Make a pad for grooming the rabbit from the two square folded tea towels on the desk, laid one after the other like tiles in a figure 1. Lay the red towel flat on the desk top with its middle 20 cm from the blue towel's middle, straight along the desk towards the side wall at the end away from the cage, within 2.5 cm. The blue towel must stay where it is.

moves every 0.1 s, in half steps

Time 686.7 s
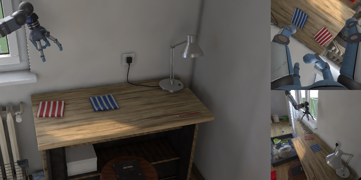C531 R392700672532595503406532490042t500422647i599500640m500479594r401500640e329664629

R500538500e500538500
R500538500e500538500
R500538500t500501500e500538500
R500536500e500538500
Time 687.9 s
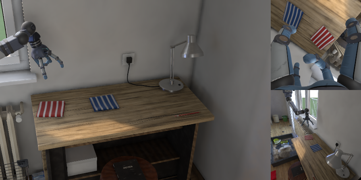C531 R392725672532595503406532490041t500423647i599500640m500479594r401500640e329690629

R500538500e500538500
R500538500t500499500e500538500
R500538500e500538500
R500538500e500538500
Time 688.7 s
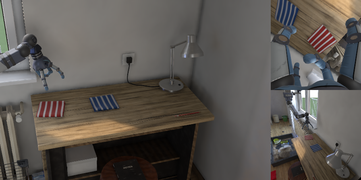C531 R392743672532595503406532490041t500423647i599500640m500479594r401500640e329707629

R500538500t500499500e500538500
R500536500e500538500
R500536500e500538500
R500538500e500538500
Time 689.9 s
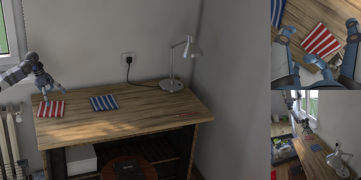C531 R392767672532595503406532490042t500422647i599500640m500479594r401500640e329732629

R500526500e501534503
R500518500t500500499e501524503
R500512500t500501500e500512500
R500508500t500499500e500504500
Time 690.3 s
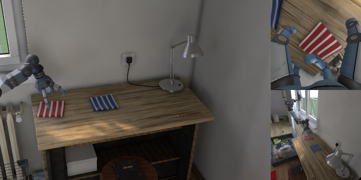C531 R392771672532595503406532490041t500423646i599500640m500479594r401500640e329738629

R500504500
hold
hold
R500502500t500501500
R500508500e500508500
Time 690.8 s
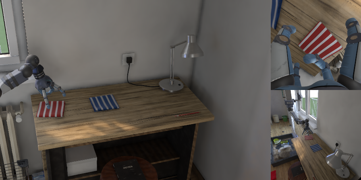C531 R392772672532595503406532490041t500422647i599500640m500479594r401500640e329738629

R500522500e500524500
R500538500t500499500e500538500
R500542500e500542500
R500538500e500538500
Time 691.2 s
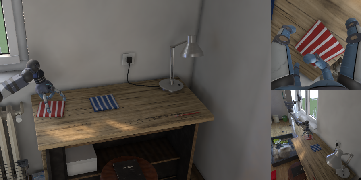C531 R392780672532595503406532490042t500421647i599500640m500479594r401500640e329745629

R500524500t500501500e500526500
hold
hold
hold
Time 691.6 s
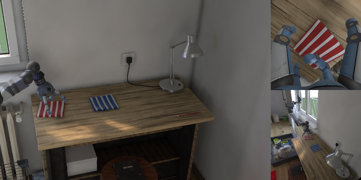C531 R392781672532595503406532490041t500423647i599500640m500479594r401500640e329748629

Rt500501500
Rt500499500
R499502502
R496502507
R490504513
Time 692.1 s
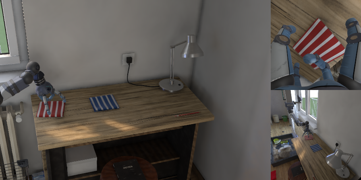C531 R391782673532595503406532490042t500422647i599500640m500479594r401500640e329748629

R487512518500498500500t500501500
R487524518
R490534513t500500499
R495538509t500501500
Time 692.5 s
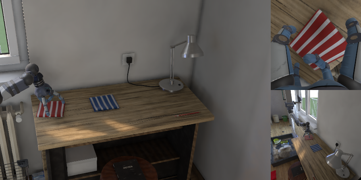C531 R388788676532595503406532490041t500422646i599500640m500479594r401500640e328748630

R500532504t500499500
R500522500
R500510500
hold
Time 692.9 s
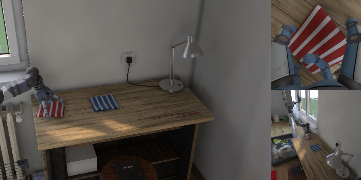C531 R388792677532595503406532490042t500422647i599500640m500479594r401500640e330746630

Rt500501500
hold
hold
Rt500499500i497500502r503500502
Ri487500506r513500506
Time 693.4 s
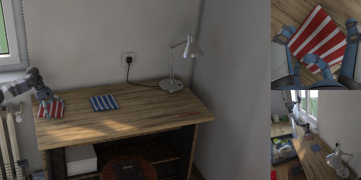C531 R388792677532595503406532490041t500422647i599500640m500479594r401500640e330746630

hold
Rt500501500i490500504r510500504
Ri492500502r509500503
Ri491500503r511500504
Ri488500504
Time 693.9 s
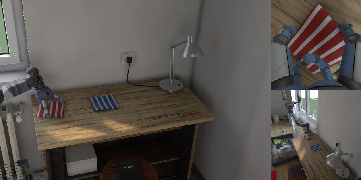C531 R388791677532595503406532490041t500423647i588500645m500479594r412500645e330746630

Rt500499500i484500505
hold
Ri484500505
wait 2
B498499501
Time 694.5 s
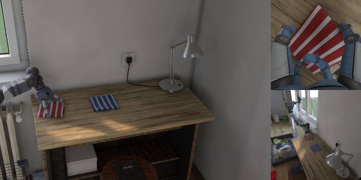C531 R388791677532595503406532490042t500422647i586500645m500479594r411500645e330746630

B492495503
B484490506
B477484509
B469479512
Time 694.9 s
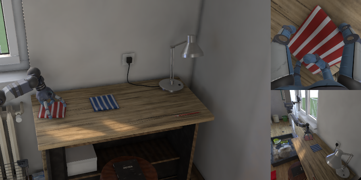C531 R392791674532595504406532488042t500422647i585500646m500479594r410500644e335746626

B463475515
B457471517
B452468518
B449465520
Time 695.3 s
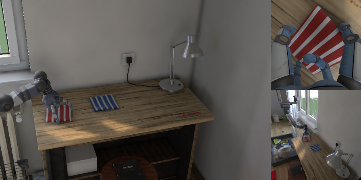C531 R404791664532595505407532483042t500422647i585500646m500479594r410500644e349746614

B447463522
B445462522
B445462522
B446463521
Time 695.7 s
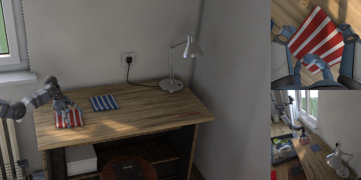C531 R421791653531595507408532477042t500422647i585500646m500479594r410500644e369746599

B448465521
B451467520
B455469518
B460473516
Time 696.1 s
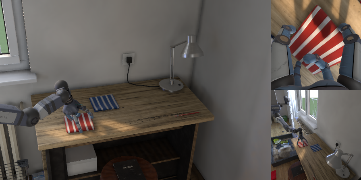C531 R436791644531595509410532471042t500422647i585500646m500479594r410500644e388746587

B466477513
B473482510
B481487508
B488492505
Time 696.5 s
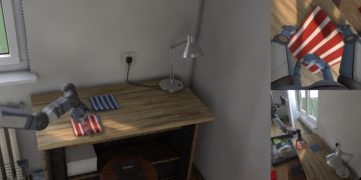C531 R446791639530595510411532468042t500422647i585500646m500479594r410500644e399746580

B495496502
B499494500
B499484500
B497472500
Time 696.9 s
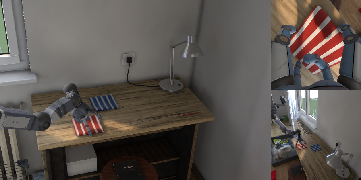C531 R448792640530595510411532468042t500422647i585500646m500479594r410500644e403746581

B496461500
B495452500
B494445501
B493440501
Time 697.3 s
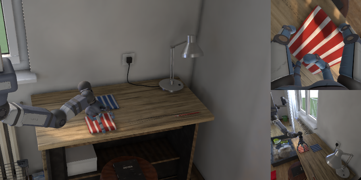C531 R465791646530595510411532468042t500422647i585500646m500479594r410500644e422746588

B493437500
B493436500
B494437501
B494440501
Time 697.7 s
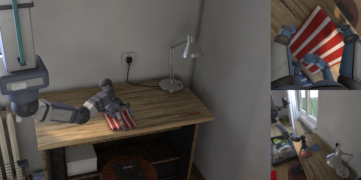C531 R495791657530595510411532468042t500422647i585500646m500479594r410500644e449746598

B494444500
B494451500
B496459500
B497469500
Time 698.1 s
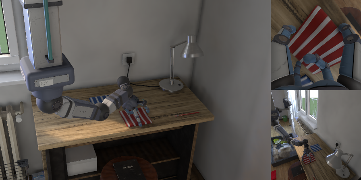C531 R516791665530595511411532468042t500422647i585500646m500479594r410500644e470746605

B498479500
B499490500
B505497500
B516497500
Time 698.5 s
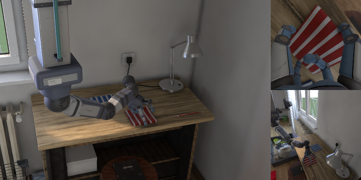C531 R522792667530595510411532468042t500422647i585500646m500479594r410500644e476746608

B530494500
B543490500
B552488500
B556486500
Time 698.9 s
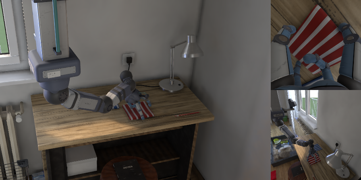C531 R517792684530595511411532468042t500422647i585499646m500479594r410500644e471746625

B556486499
B551488499
B543490500
B531493500
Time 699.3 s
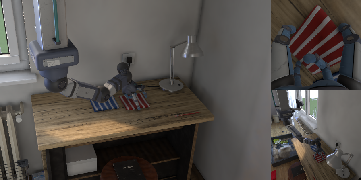C531 R512791708530595511411532468042t500422647i585500646m500479594r410500644e466746648

B517496500
hold
hold
hold
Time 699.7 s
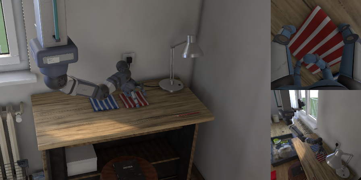C531 R511791712530595511411532468042t500422647i585500646m500479594r410500644e465746653

hold
hold
R499500502
R500500504502500501500
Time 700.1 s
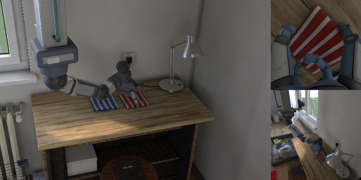C531 R511791712530595510411532468042t500422647i585500646m500479594r410500644e465746653

hold
hold
hold
B501498500
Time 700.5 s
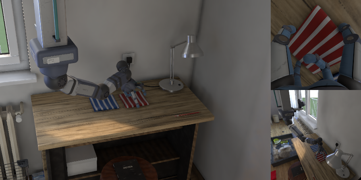C531 R511791712530595511411532468042t500422647i585500646m500479594r410500644e466745653

B505493500
B508490500
B506493500
hold
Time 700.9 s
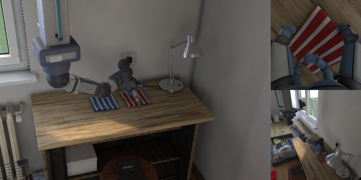C531 R513791717530595511411532468042t500422647i585500646m500479594r410500644e467745656

hold
hold
hold
hold
Ri511500495r489500494
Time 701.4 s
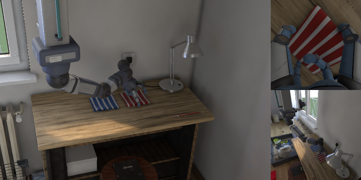C531 R513791716530595511411532468042t500422647i585500646m500479594r410500644e467745656

Ri515500493r486500492
Rt500501500i515500493r485500492
Ri514500492
Rt500500499i506500496r499500499
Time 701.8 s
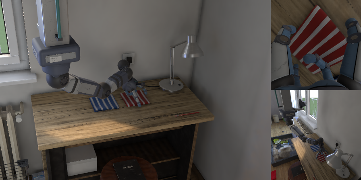C531 R513791716530595511411532468041t500422647i599500640m500479594r396500637e467745656

Rt500501500i502500499r503500502
Rt500499500i499500501r504500502
hold
hold
R500496500t500501500
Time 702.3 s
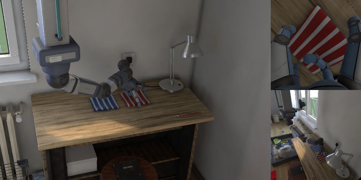C531 R513791716530595511411532468042t500422647i602500638m500479594r399500638e467745656

R500484500e500484500
R498468499e502464501
R500454500e498458499
R500448500t500499500e488472497
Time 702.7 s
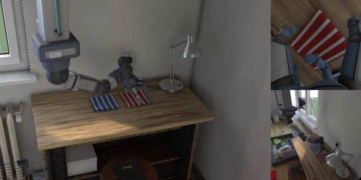C531 R513785716530595511411532468041t500423647i602500638m500479594r399500638e467739656

R498448499e486476496
R498454499e494466499
R500458500e500460500
R500460500t500501500e500460500
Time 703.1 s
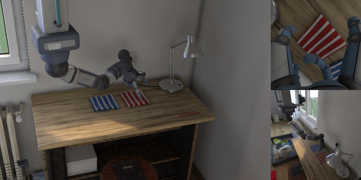C531 R513775716530595511411532468042t500422647i602500638m500479594r399500638e465732656

R498466499e504456500
R500476500e515446502
Rt500499500e512466503
hold
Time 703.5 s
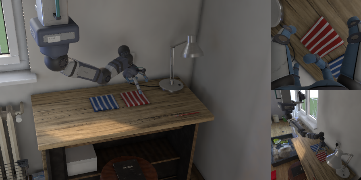C531 R513768716530595511411532468041t500422647i602500638m500479594r399500638e467723656

hold
hold
Rt500501500
hold
Rt500500499
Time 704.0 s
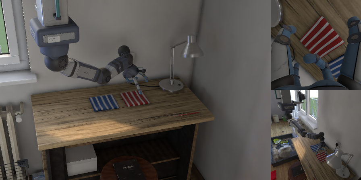C531 R513769716530595511411532468041t500423647i602500638m500479594r399500638e467723656

R500500500t500501499
Rt500499500
hold
Rt500500501
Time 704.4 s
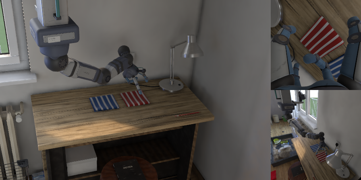C531 R513769716530595511411532468042t500422646i602500638m500479594r399500638e467723656

Rt500501500
hold
hold
hold
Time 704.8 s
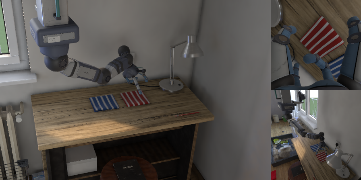C531 R513769716530595511411532468040t500423647i602500638m500479594r399500638e467723656

Rt500499500
hold
hold
hold
Rt500501500
hold
hold
Rt500499500
hold
hold
hold
Rt500501500
hold
hold
Rt500499500
hold
hold
hold
Rt500501500
hold
hold
Rt500499500
hold
hold
hold
Rt500501500
hold
Rt500500499
Rt500501499
Rt500499500
hold
Rt500500501
Rt500501500
hold
hold
hold
Rt500499500
hold
hold
Rt500501500
hold
hold
hold
Rt500499500
hold
hold
hold
Rt500501500
hold
hold
Rt500499500
hold
hold
hold
Rt500501500
hold
hold
Rt500499500
hold
hold
hold
Rt500501500
hold
hold
Rt500499500
hold
hold
hold
Rt500501500
hold
Rt500500499
Rt500501499
Rt500499500
hold
Rt500500501
Rt500501500
hold
hold
hold
Rt500499500
hold
hold
hold
Rt500501500
hold
hold
Rt500499500
hold
hold
hold
Rt500501500
hold
hold
Rt500499500
hold
hold
Rt500501500
hold
hold
hold
Rt500499500
hold
hold
hold
Rt500501500
hold
hold
Rt500499500
hold
hold
hold
Rt500501500
hold
Rt500500499
Rt500501499
Rt500499500
hold
Rt500500501
Rt500501500
hold
hold
hold
Rt500499500
hold
hold
hold
Rt500501500
hold
hold
Rt500499500
hold
hold
hold
Rt500501500
hold
hold
Rt500499500
done
